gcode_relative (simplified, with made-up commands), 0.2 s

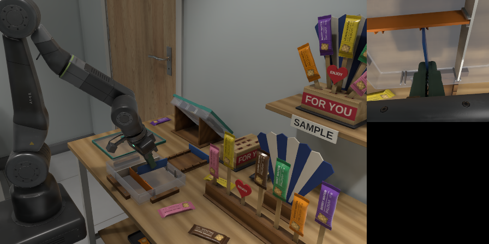R 401 -159 55, 38 0 -92, -2 100 0, 2. Base. Camera -69 -975 628, 54 74 -41, 81 -59 1

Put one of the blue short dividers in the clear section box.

G91 G1 X-0.6 Y-0.5 Z-14.3 A0.2 B-1.6 C0.1 S0.0
